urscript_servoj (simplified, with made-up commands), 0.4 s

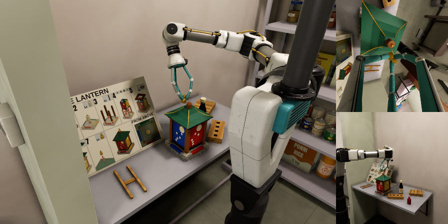R joints 90 43 -82 91 120 -110 -107, 489 -201 305, -50 16 -85, -81 27 52, 13, tips 0 -16 199, 11 6 199, -9 6 199. Torso joints 522. Base. Camera -193 528 808, 63 -59 -50, -68 -74 1
servoj([1.5775, 0.7580, -1.4306, 1.5844, 2.0966, -1.9206, -1.8609])
rq_move(236)
set_thumb([0.000, -0.016, 0.199])
set_index([0.011, 0.006, 0.199])
set_middle([-0.009, 0.006, 0.199])
set_torso([0.522])
set_base([0.000, 0.000, 0.0000])

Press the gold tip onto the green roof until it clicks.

servoj([1.6939, 0.7776, -1.6199, 1.5116, 2.2029, -1.9092, -1.9657])
set_thumb([0.000, 0.004, 0.192])
set_index([-0.014, -0.009, 0.187])
set_middle([0.015, -0.009, 0.187])
set_torso([0.523])
set_base([0.000, 0.000, 0.0001])
